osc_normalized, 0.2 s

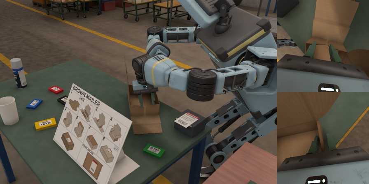R 552 -74 37, 62 -7 -78, -5 -100 5, 26. L 529 135 72, -12 0 -99, 99 -8 -12, 43. Base. Camera 711 1143 727, -12 -86 -50, -99 14 0

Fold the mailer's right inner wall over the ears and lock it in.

[0.015, 0.004, -0.007, 0.008, -0.004, 0.013, 0.53, 0.000, 0.000, 0.000, 0.000, 0.000, 0.000, 0.17, 0.000, 0.000, 0.000]
